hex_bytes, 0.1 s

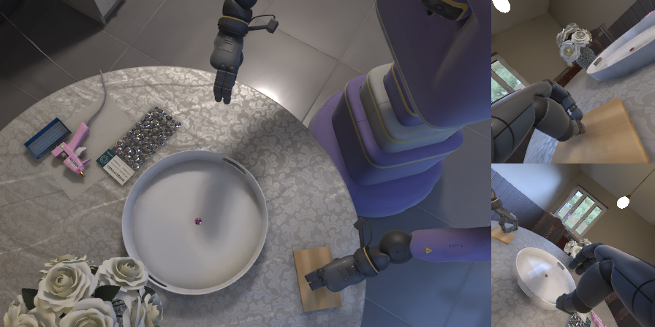R -37 855 440, -13 87 -47, -25 -49 -83, 50, tips 17 8 106, 26 73 106, 7 73 106. L 163 1018 41, -41 89 -20, 79 46 41, 0, tips 17 -24 107, 26 -36 98, 7 -36 98. Camera 1057, 0 95 30, 100 0 0

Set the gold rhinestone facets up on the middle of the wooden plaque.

8008008008008008006778008008008008008008008008007FC806810800800800FFF800800800800800800800800800
